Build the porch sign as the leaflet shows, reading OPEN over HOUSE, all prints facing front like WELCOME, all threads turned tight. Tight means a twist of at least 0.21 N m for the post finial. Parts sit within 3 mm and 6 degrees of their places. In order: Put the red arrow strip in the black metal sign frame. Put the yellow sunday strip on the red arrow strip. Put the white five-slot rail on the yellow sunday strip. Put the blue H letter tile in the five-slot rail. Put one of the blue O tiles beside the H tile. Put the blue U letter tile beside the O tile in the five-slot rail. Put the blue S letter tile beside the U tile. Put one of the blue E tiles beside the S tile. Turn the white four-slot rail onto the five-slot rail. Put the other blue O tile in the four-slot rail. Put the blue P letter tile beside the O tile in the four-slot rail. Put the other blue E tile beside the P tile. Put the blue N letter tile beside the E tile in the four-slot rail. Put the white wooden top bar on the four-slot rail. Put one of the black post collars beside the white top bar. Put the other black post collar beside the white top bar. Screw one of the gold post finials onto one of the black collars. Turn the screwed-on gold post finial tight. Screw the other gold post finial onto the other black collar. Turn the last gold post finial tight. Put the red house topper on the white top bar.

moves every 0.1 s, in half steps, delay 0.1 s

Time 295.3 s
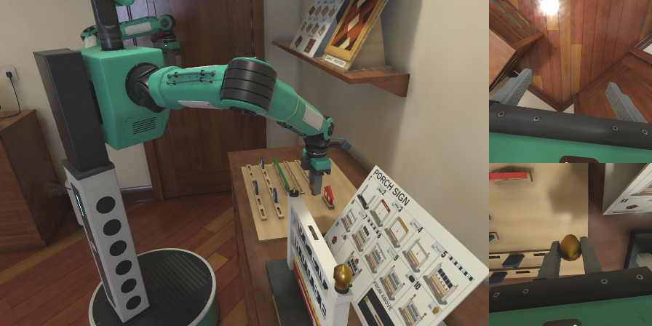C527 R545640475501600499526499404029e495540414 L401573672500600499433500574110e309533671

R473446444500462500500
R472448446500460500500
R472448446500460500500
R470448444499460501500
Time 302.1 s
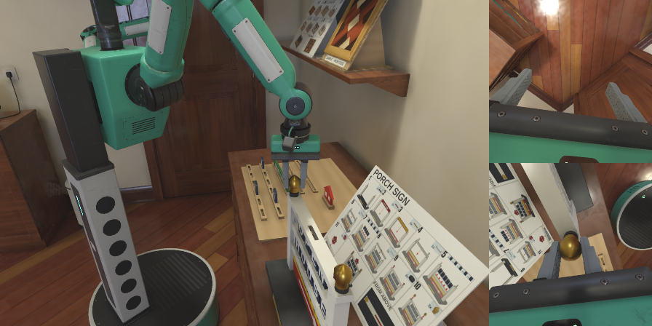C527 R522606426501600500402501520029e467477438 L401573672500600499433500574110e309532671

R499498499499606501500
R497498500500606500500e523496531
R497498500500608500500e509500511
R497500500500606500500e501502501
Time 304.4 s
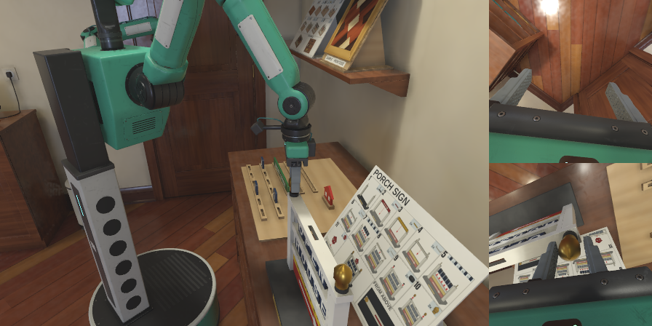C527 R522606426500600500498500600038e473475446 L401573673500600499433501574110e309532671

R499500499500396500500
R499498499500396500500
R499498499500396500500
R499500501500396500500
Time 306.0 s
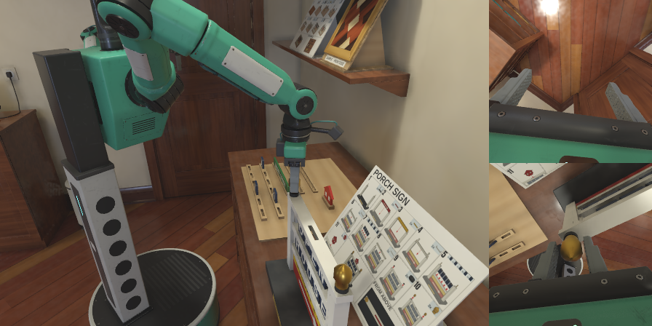C527 R522606425500600499491499400038e446500407 L401573672500600499433500574110e309533671

R499498499500394500500
R497498500500396500500
R497500500500396500500
R499500499500394500500
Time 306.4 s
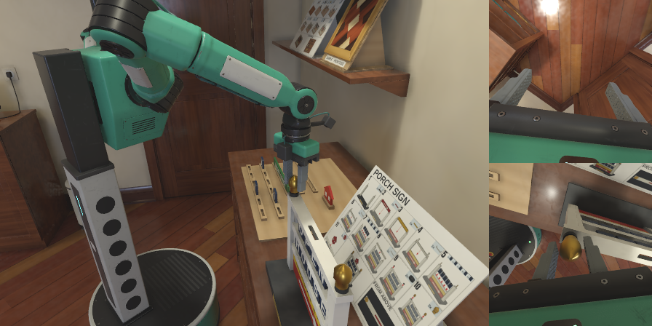C527 R522606425500600499563499422038e443508401 L401573672500600499433500574110e309532671

R499498499500394500500e490534482
R499498499500394500500
R497498500500396500500
R499498499500396500500
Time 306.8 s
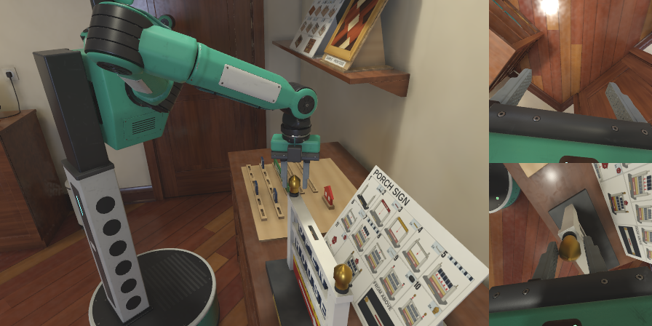C527 R522606425501600499599499488038e441514398 L401573672500600499433501574110e309533671

R499498499500404500500
R499498499500420500500e496524490
R497498500500450500500
R497500500500480500500
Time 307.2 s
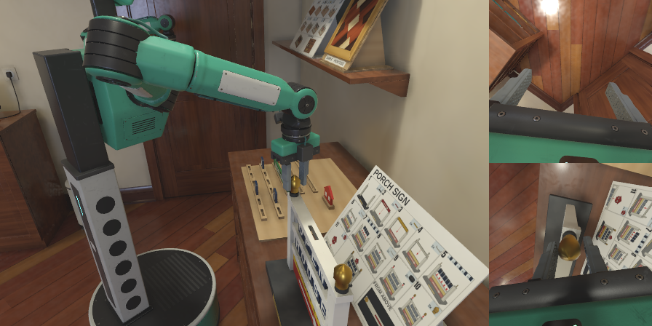C527 R522606425501600499584500554038e440519396 L401573672500600499433500574110e309532671

R497500500500496500500
R499498499500500500486
hold
R500498500
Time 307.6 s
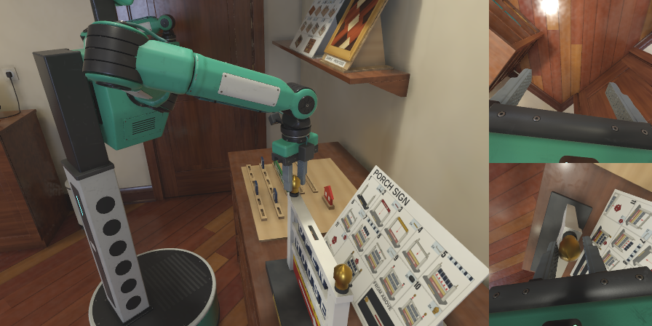C527 R521606425500600499579500561029e439520395 L401573672500600499433500574110e309533671

hold
R500498500500502500494
R500498500500524500500
R500498500500556500500
R500498500500584500500
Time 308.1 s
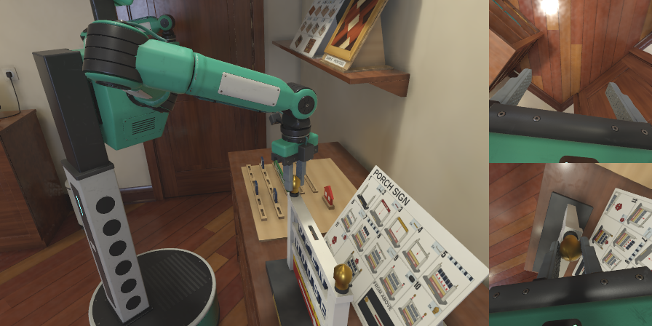C527 R522606425500600499583500556029e440519396 L401573672500600499433500574110e310533672

R500498500500600500500e506480508
R500498500500606500500
R500498500500608500500
R500498500500610500500
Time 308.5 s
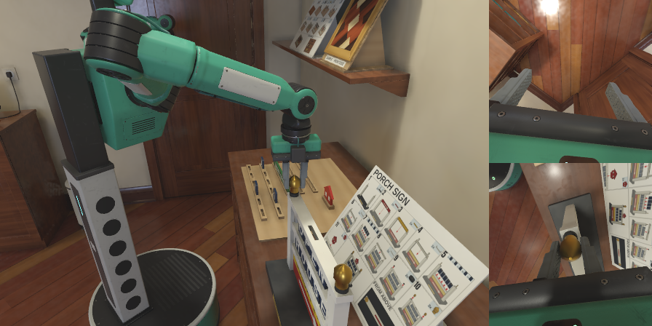C527 R522606425500600499600500492029e441515398 L401573672500600499433500574110e310532672

R500498500500610500500e510470515
R500498500500608500500
R500498500500608500500
R500498500500610500500
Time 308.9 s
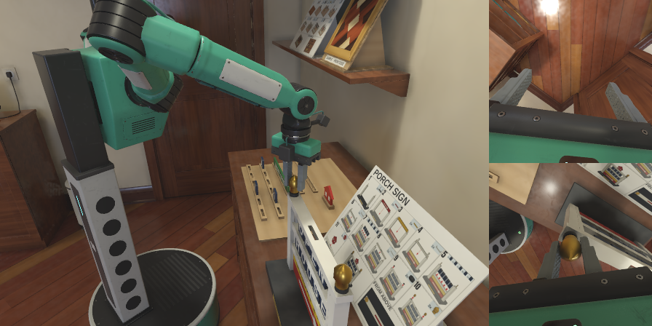C527 R522606425500600500565500424029e443508401 L401573672500600499433500574110e310532672

R500498500500610500500e513466524
R500498500500608500500
R500498500500608500500
R500498500500608500500e521462531
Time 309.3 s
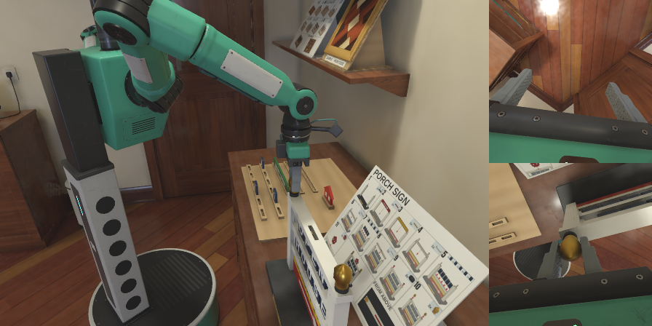C527 R522606425500600500491500400029e446501406 L401573672500600499433500574110e310533672

R499498501500610500500
R499498501500610500500
R499498501500608500500e528460540
R499498501500608500500
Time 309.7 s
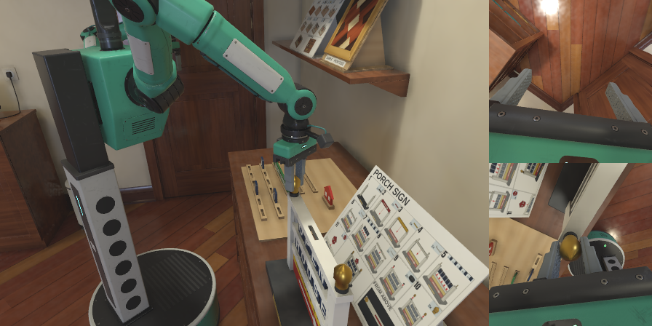C527 R522606425500600500423500436029e451492414 L401573672500600499433500574110e310532672

R499498501500608500500
R499498501500608500500e534464551
R499498501500608500500
R499498501500608500500
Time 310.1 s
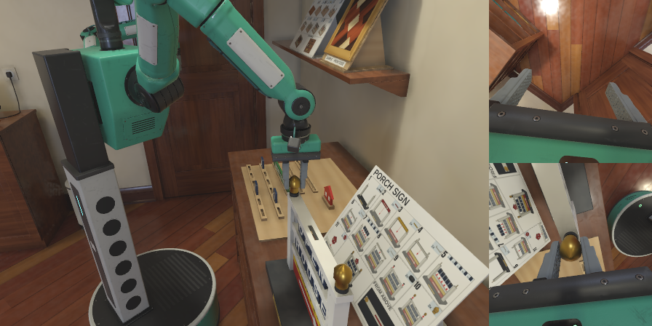C527 R522606425501600500400501510029e457484423 L401573672500600499433500574110e310532672

R500498500499608501500e540472554
R500498500499608501500
R500498500500608500500
R500498500500598500500
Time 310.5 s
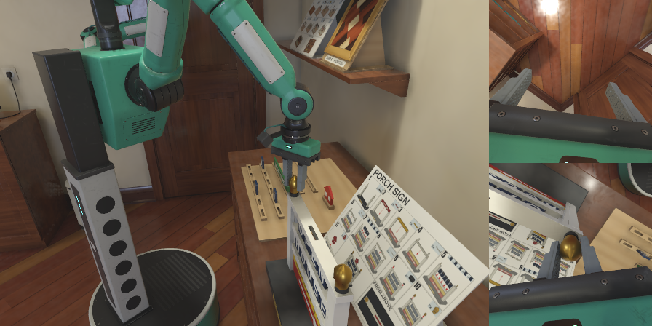C527 R522606425500600499437501577029e465479435 L401573672500600499433500574110e309532672

R500498500500584500500
R500498500500552500500
R500498500500520500500
hold
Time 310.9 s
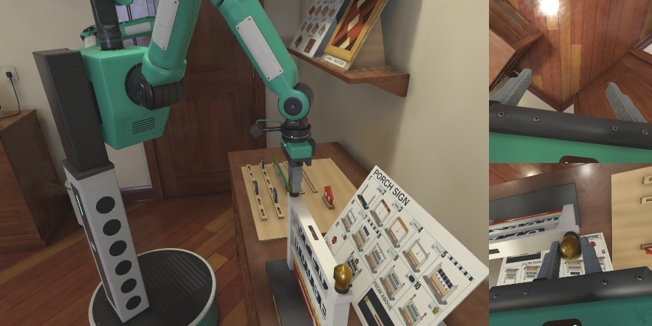C527 R522606426500600500490500600029e471476444 L401573673500600499433500574110e309532671

R500498500500500500500
R500498500500500500510
R500498500500498500509
R500498500500498500500
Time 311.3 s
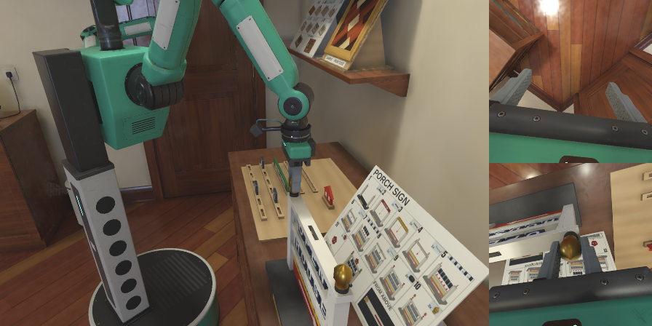C527 R522606426500600500493500600035e472476445 L401573672500600499433500574110e309532671

hold
R496498499500498500500
R496498499500476500500
R497498500500448500500e478508468
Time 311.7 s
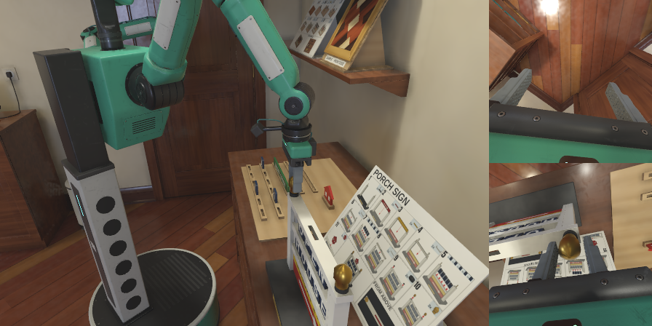C527 R522606426500600499492501600038e472476445 L401573672500600499433500574110e309532671

R499500499500422500500
R499500499501406499500
R499498499500398500500
R499498499500398500500
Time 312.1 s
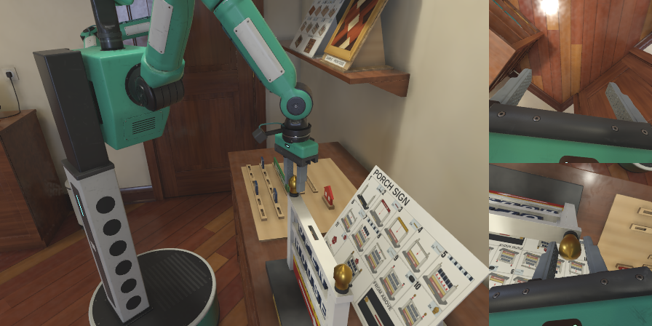C527 R522606426500600500444501583038e466478436 L401573672500600499433501574110e309532671

R499498499500398500500e465528444
R499498499500398500500
R499500499500398500500
R499500499500398500500
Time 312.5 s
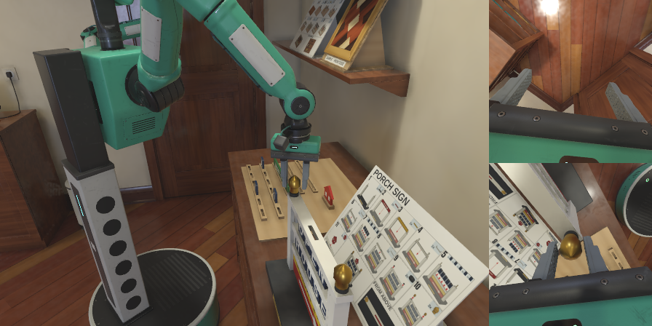C527 R522606426500600500402500522038e458483425 L401573672500600499433501574110e309532671

R499500499500398500500e469540451
R497498500500398500500
R497498500500398500500
R497498500500398500500
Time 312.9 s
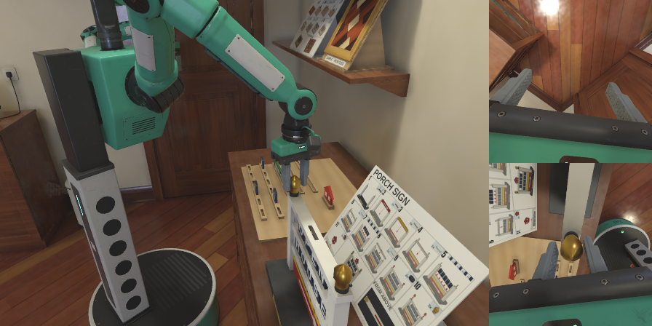C527 R522606425500600499414500449038e452491415 L401573672500600499433501574110e309532671

R499500499500398500500
R499500499501398499500
R499498499501398499500e478540468
R497498500500398500500
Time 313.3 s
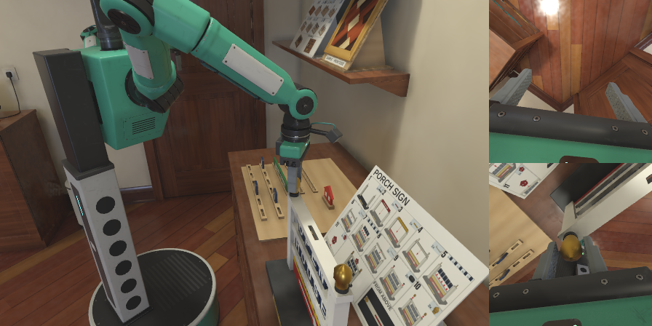C527 R522606425500600499471500404038e447499408 L401573672500600499433501574110e309532671

R497498500500398500500
R499498499500398500500
R499498499500398500500e488536478
R499500499500398500500
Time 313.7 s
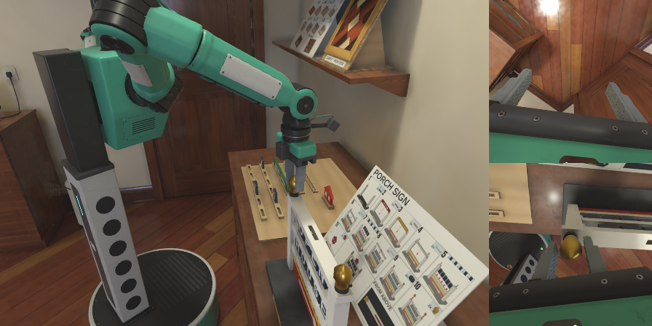C527 R522606425500600500544499410038e444506402 L401573672500600499433501574110e309532671

R497500500500396500500
R499498501500396500500
R499498501500398500500
R499498499500398500500e493532485
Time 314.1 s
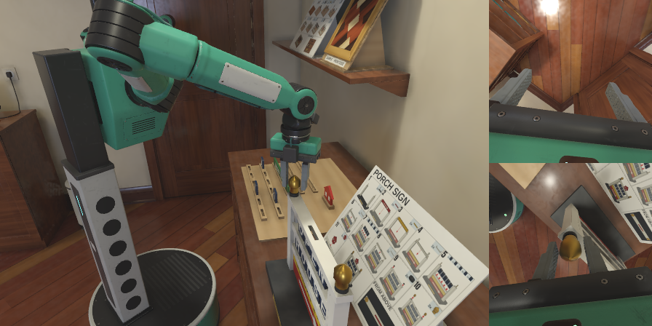C527 R522606425500600499594499465038e442513399 L401573672500600499433500574110e309532671

R497498497500398500500
R499498499500398500500
R499498499500408500500
R497498500500422500500
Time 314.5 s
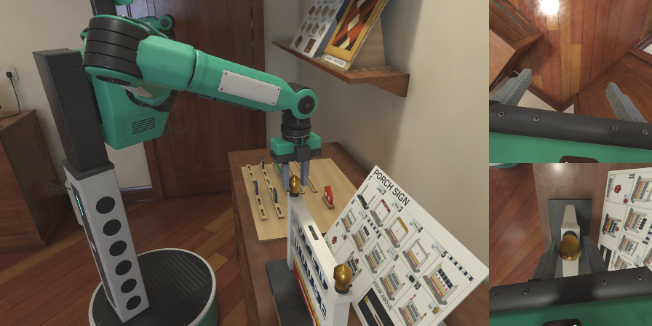C527 R522606425501600499593500538038e440518396 L401573672500600499433500574110e309532672

R497498500500450500500
R497500500500478500500
Re501508499
R499498499500500500486
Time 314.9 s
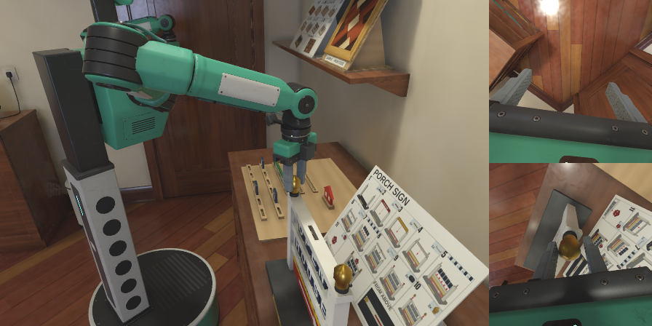C527 R522606425501600499571500570038e439520395 L401573672500600499433500574110e309532672

R499498499
hold
hold
hold
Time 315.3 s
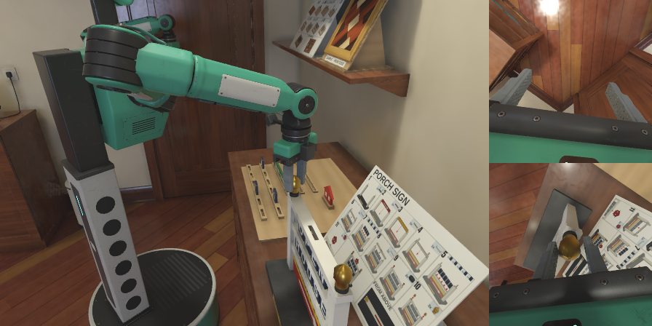C527 R522606425500600499571500570038e439521395 L401573672500600499433500574110e309532671

hold
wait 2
R500498500500502500494
R500498500500526500500
R499498501500556500500
